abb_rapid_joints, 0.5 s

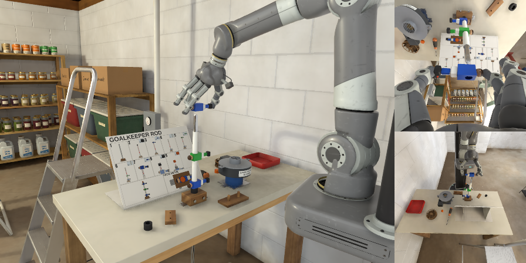R joints 21 -1 15 107 -16 56 -99, 603 -59 410, 44 -7 -89, 19 98 2, 107, tips 0 -68 176, 30 95 176, 0 62 178, -30 95 176. Torso joints 712. Base. Camera -67 818 546, 60 -77 -22, -78 -62 2
MoveAbsJ [21.2,-1.0,15.3,106.7,-16.0,55.6,-98.9], vmax, fine, tool0;
g_MoveTo 106.6;
Set_thumb [0.0,-68.3,176.2];
Set_index [30.3,95.3,176.0];
Set_middle [0.0,61.6,178.2];
Set_ring [-30.3,95.3,175.8];
Set_torso [712.3];
Set_base [0.0,0.0,0.0];

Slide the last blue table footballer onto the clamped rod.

MoveAbsJ [21.1,-0.2,15.0,110.2,-13.6,50.3,-98.7], vmax, fine, tool0;
g_MoveTo 91.7;
Set_thumb [0.0,-41.7,175.9];
Set_index [30.3,95.2,176.1];
Set_middle [0.0,22.1,173.3];
Set_ring [-30.3,95.6,175.1];
Set_base [0.1,0.0,0.0];
